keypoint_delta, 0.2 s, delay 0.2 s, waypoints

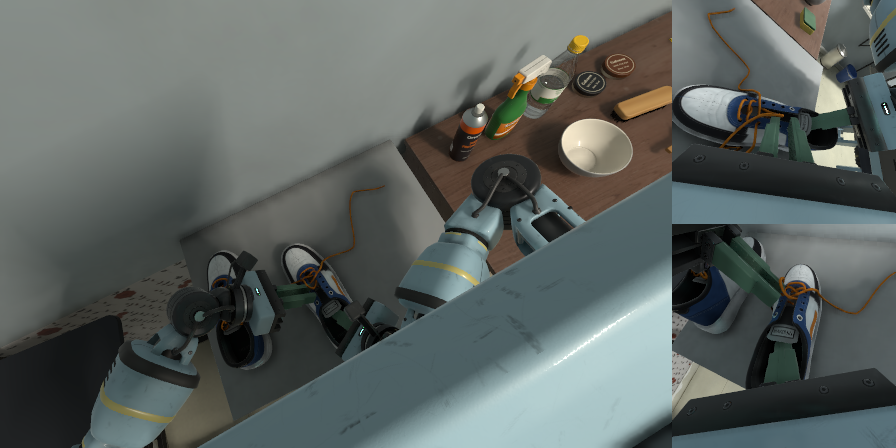R -67 653 40, -58 72 38, 54 0 84, 0. L -129 627 80, 75 64 19, 52 -38 -76, 13. Base. Camera 744, -11 94 33, 99 11 0

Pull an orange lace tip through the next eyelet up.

R499500500500501500500501500 L514500500500500500500500500 B500500500
